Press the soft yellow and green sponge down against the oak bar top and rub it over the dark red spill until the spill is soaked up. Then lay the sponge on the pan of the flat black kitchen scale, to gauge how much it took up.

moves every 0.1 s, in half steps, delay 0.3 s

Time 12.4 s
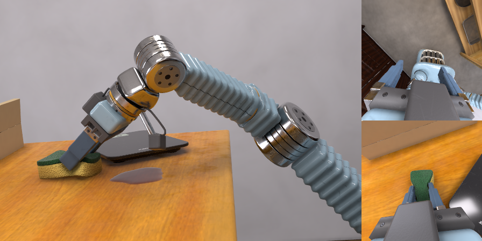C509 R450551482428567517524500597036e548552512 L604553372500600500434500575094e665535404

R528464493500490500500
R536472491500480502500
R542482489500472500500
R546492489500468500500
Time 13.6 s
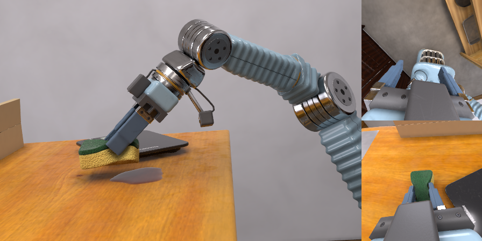C509 R470545475428567482475500597036e574538526 L604553372500600500434500575094e664535404

hold
hold
hold
hold
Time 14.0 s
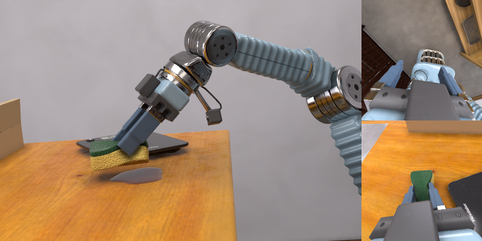C509 R473545474430568477469500595036e577536525 L604553372500600500434500575094e664535404

R504498502
hold
hold
hold
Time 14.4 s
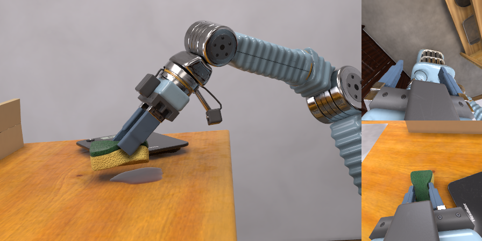C509 R473545474430568477469500595036e577536525 L604553372500600500434500575094e664535404

R502514504500498502500
R502530508e539484477
R502532510
R504526508
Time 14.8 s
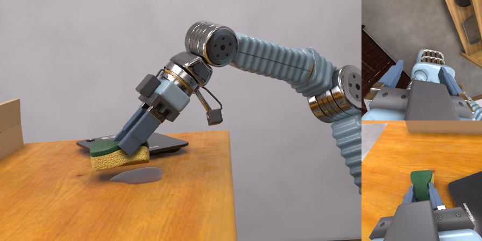C509 R473546475430568477468500595036e579535524 L604553372500600500434500575094e664535404

R513516526
R521510543500500498506
R535506539
R546504519
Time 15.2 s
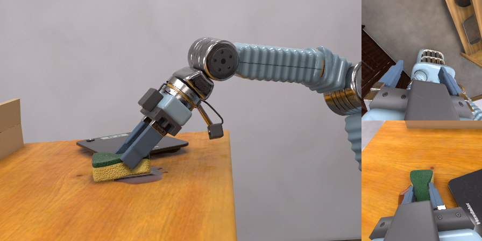C509 R473551476429567476468500595037e585533521 L604553372500600500434500575094e664535404

R552504487
R553504459
R544504435
R530502423e505498472
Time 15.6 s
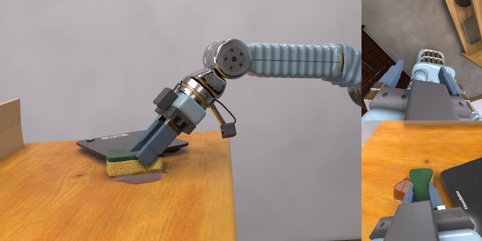C509 R481552480429566476468500595036e598531516 L604553372500600500434500575094e664535404

R508502424e483500474
R488502434e466502481
R471502459
R458502483
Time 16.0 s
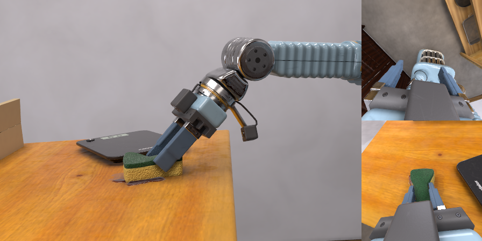C509 R487552467429567478469499595036e600530510 L604553372500600500434500575094e664535404

R450502515
R451500545
R460500569
R472502579
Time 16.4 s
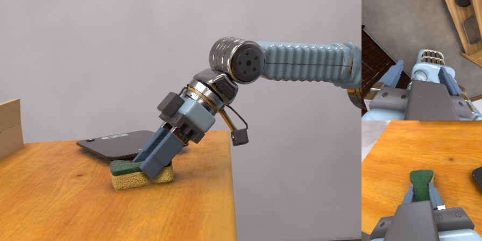C509 R481552461430567477468499595036e593531509 L604553372500600500434500575094e664535404

R492504580
R512504570
R531502547
R545502525
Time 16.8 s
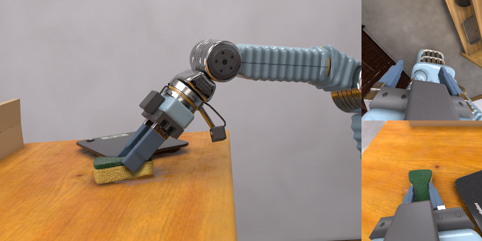C509 R474552476430567475468501595036e588532516 L604553372500600500434500575094e664535404

R552502493
R553504463
R544504437e529496467
R532502423e511498466
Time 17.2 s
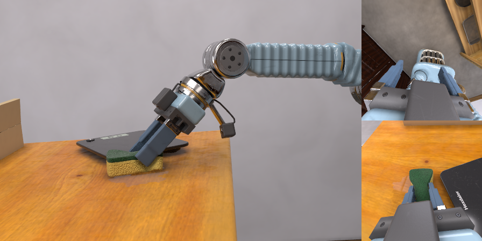C509 R481552481429566476468500595036e598530513 L604553372500600500434500575094e664535404

R512502424e489500470
R492502432e471502477
R473502455e458504485
R459502479
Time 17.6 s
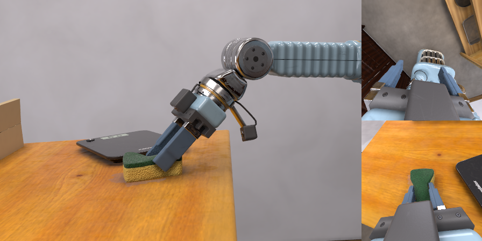C509 R487552469429567477469499595036e603530508 L604553372500600500434500575094e664535404

R452502511
R451500539
R458502565
R468502579
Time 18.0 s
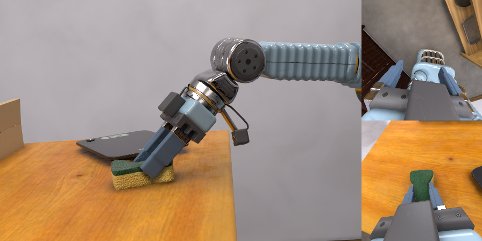C509 R481552462430568477468499595036e595530504 L604553372500600500434500575094e664535404

R490502580
R506500574
R513488560
R511474546
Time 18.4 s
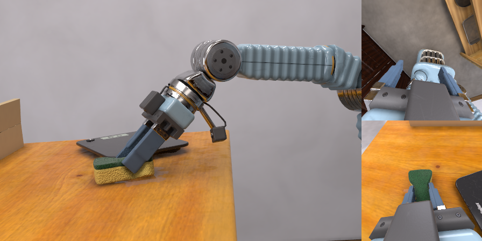C509 R474552473430567476468501595036e589531511 L604553372500600500434500575094e664535404

R513458534
R515448526500500500500
R515442524
R513448524
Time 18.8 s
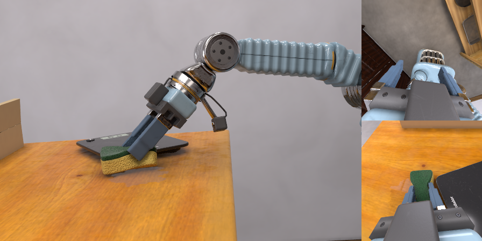C509 R476547485430567476468500595036e592531514 L604553372500600500434500575094e664535404

R510466516
hold
R502494500
R502496500
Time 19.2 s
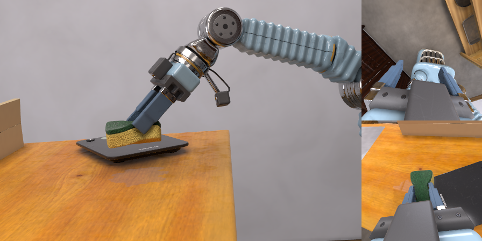C509 R478538490430567476468500595036e591531516 L604553372500600500434500575094e664535404

hold
hold
R500498514500502500500
R497500530
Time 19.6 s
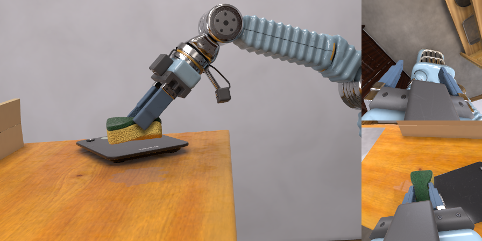C509 R478538490430567476468500595036e591531516 L604553372500600500434500575094e664535404

R495502556500504500500
R492504578500506500500
R490506592500506500500
R490508596500506500500
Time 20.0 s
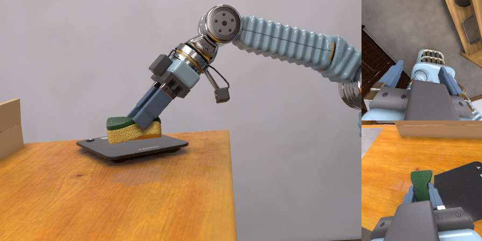C509 R477538496430567478470500595036e591531517 L604553372500600500434500575094e664535404

R492514582500506500500e494502506
R494518562
R497522540
R501524524
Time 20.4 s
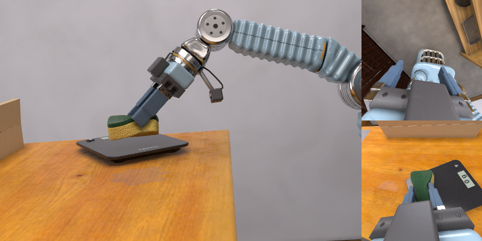C509 R475541514429567480474501596036e590532520 L604553372500600500434500575094e664535404

R502518512
R502510508
R502506504
hold
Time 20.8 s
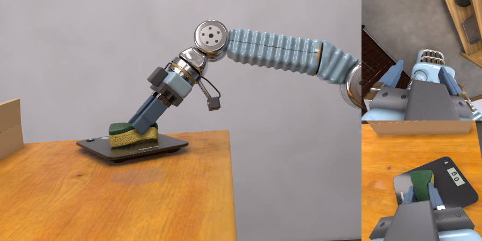C509 R474545520429567481474500597036e591532520 L604553372500600500434500575094e664535404

hold
hold
R502500502502500500540
R502500502502500500540
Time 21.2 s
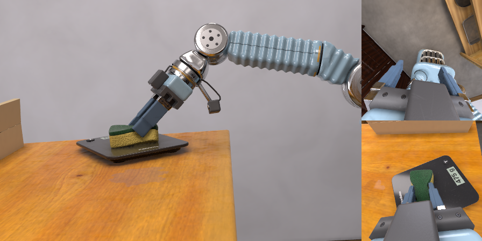C509 R474546520429567481474500597036e591532520 L604553372500600500434500575094e664535404

R502498502500502500540
R502496502500502500533
R502496500500500500500
hold
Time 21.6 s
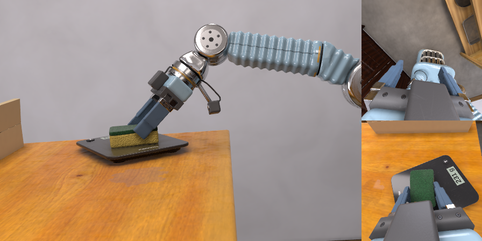C509 R474547521429567481475500597075e591532520 L604553372500600500434500575094e664535404

R506492502
R514482504
R528466507
R544450511
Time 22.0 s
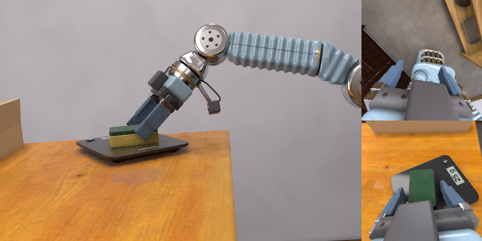C509 R474547521429567481475500597094e591532520 L604553372500600500434500575094e664535404

R562442514
R581442520
R589448524
R591454524e547496477
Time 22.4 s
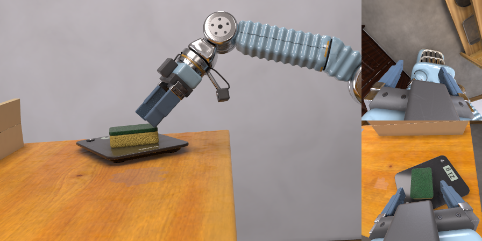C509 R481539523429567481475500597094e594531518 L604553372500600500434500575094e664535404

R579462520e537498479
R556472515e526498489
R532484509
hold
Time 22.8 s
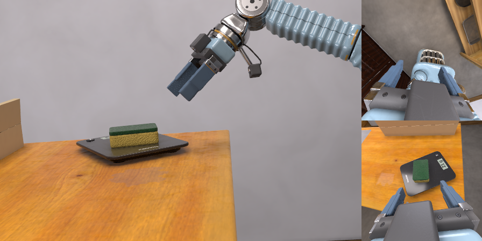C509 R501528528428567481475500597094e606530513 L604553372500600500434500575094e664535404

hold
hold
hold
hold
